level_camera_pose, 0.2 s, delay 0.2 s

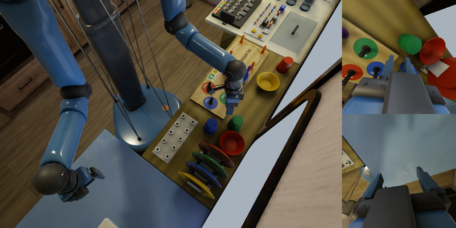R -312 728 52, 0 100 0, -75 0 -66, 94. L 235 819 382, 10 97 -23, -14 -22 -97, 30. Base. Camera 1671, -3 91 40, 100 3 0
R422682263500600500425500434094 L559705346510597477486478403030 B500500500

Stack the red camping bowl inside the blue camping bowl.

L558706333508590457506457410030
